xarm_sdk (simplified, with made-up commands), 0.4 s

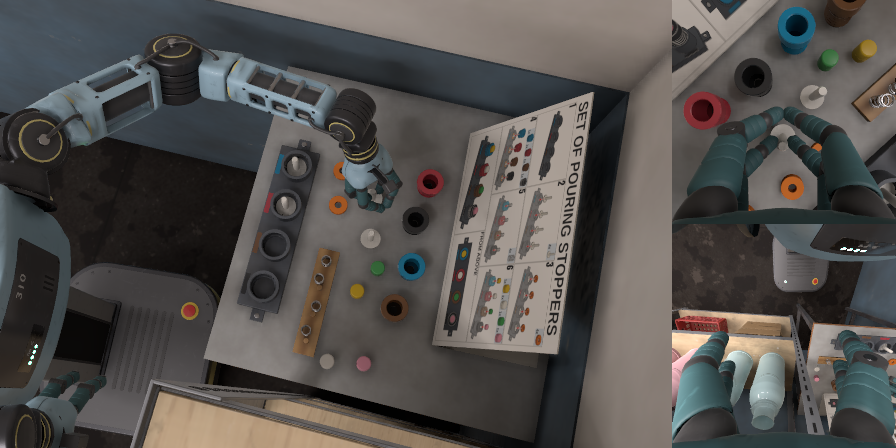R 235 -133 347, 0 0 -100, 0 100 0, 112, tips 19 -66 131, 19 66 131, -19 66 131, -19 -66 131. L 583 325 62, 29 -31 -91, -73 -68 -1, 0, tips 19 6 132, 19 -8 131, -19 -14 132, -19 11 132. Base. Camera 573 -37 1295, -5 24 -97, 99 16 -1
right.set_servo_cartesian([234.7, -133.4, 347.5, -179.9, -0.1, 179.9])
right.set_gripper_position(850)
right.move_thumb(18.6, -65.9, 131.1)
right.move_index(18.6, 65.8, 131.2)
right.move_middle(-18.6, 65.8, 131.2)
right.move_ring(-18.6, -65.7, 131.2)
left.set_servo_cartesian([582.5, 325.5, 62.1, -179.7, -25.0, -47.3])
left.set_gripper_position(0)
left.move_thumb(18.6, 6.2, 131.7)
left.move_index(18.6, -7.5, 131.5)
left.move_middle(-18.6, -14.0, 131.8)
left.move_ring(-18.6, 11.3, 131.8)
base.move(0.0, 0.0, 0.0)

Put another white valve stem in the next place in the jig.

right.set_servo_cartesian([234.1, -133.6, 347.6, -179.9, -0.2, 179.9])
right.move_thumb(18.6, -65.8, 131.2)
right.move_index(18.6, 65.7, 131.2)
right.move_middle(-18.6, 65.7, 131.2)
left.set_servo_cartesian([503.4, 266.9, 96.4, -179.8, -25.0, -47.3])
left.move_thumb(18.6, 4.2, 129.7)
left.move_index(18.6, -3.5, 128.5)
left.move_middle(-18.6, -7.0, 128.8)
left.move_ring(-18.6, 3.3, 128.8)
